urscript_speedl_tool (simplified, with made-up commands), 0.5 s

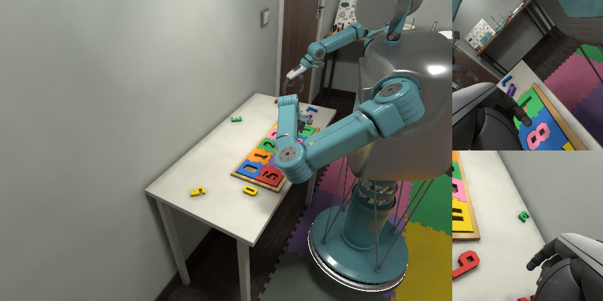R 305 660 1345, 0 100 0, -100 0 -6, 47, tips 15 4 124, 15 89 125, 6 43 74. L 262 680 980, 1 100 4, -54 4 -84, 27, tips 15 -18 124, 16 -76 126, 6 -44 74. Base. Camera 766, -4 61 79, 100 7 0

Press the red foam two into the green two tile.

right: speedl(in_tool([-0.107, 0.069, 0.060, -0.02, -0.02, 1.12]), a=5)
right: rq_move(128)
right: set_thumb([0.000, 0.000, 0.000])
right: set_index([0.000, 0.000, 0.000])
right: set_middle([0.000, 0.000, 0.000])
left: speedl(in_tool([0.014, 0.227, -0.043, -0.03, -0.01, -0.72]), a=5)
left: rq_move(184)
left: set_thumb([0.000, 0.000, 0.000])
left: set_index([0.000, 0.000, 0.000])
left: set_middle([0.000, 0.000, 0.000])
set_base([0.000, 0.000, 0.000])
